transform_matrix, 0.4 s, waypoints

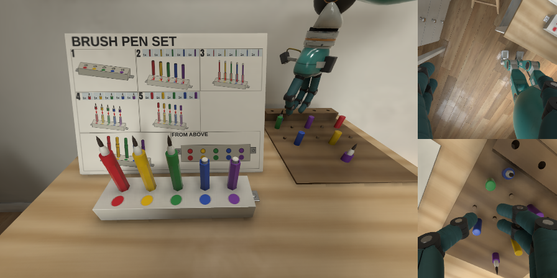R 451 -416 93, 0 1 -100, 20 -98 -1, 24, tips 0 -21 146, 12 20 147, -12 20 147. L 313 358 418, 0 -1 -100, 1 -100 1, 126, tips 0 75 145, 12 -74 147, -12 -74 147. Base. Head -24 37. Camera 188 -35 278, 73 -33 -60, -41 -91 0
right matrix: 0.979 0.205 0.002 0.451 0.205 -0.979 0.007 -0.416 0.003 -0.007 -1.000 0.093; gripper: 0.024; thumb: 0.000 -0.021 0.146; index: 0.012 0.020 0.147; middle: -0.012 0.020 0.147
left matrix: 1.000 0.005 0.002 0.313 0.005 -1.000 -0.006 0.358 0.002 0.006 -1.000 0.418; gripper: 0.126; thumb: 0.000 0.075 0.145; index: 0.012 -0.074 0.147; middle: -0.012 -0.074 0.147
base: 0.000 0.000 0.000
head: -0.420 0.640

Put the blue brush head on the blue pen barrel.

right matrix: 0.941 -0.337 0.006 0.485 -0.337 -0.941 0.005 -0.431 0.004 -0.007 -1.000 0.091; gripper: 0.025; thumb: 0.000 -0.022 0.146
left matrix: 1.000 0.005 0.001 0.313 0.005 -1.000 -0.006 0.358 0.001 0.006 -1.000 0.418
